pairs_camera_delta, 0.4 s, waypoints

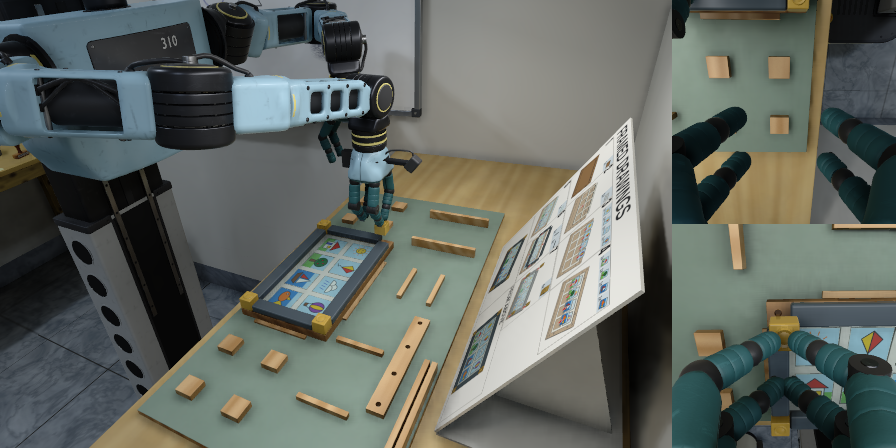R 68 -17 826, 8 86 50, -47 48 -74, 4, tips 18 -10 132, 19 11 132, -19 5 130, -19 -6 130. L 29 -143 921, 9 86 50, -88 -17 45, 50, tips 19 33 131, 19 -33 131, -19 -33 131, -19 33 131. Base. Camera 492, -9 -86 -50

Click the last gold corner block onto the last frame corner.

R: position x=+0 y=-2 z=+5 rotation rx=+0.2 ry=+0.1 rz=-0.3 grip=-4 thumb thumb_x=+0 thumb_y=+11 thumb_z=-5 index index_x=+0 index_y=-17 index_z=-8 middle middle_x=+0 middle_y=-12 middle_z=-6 ring ring_x=+0 ring_y=+12 ring_z=-6 | L: position x=+0 y=+0 z=-1 grip=+1 thumb thumb_x=+0 thumb_y=+0 thumb_z=+0 index index_x=+0 index_y=+0 index_z=+1 middle middle_x=+0 middle_y=+0 middle_z=+0 ring ring_x=+0 ring_y=+0 ring_z=+0 | base forward=+0 left=+0 turn_left=+0.0
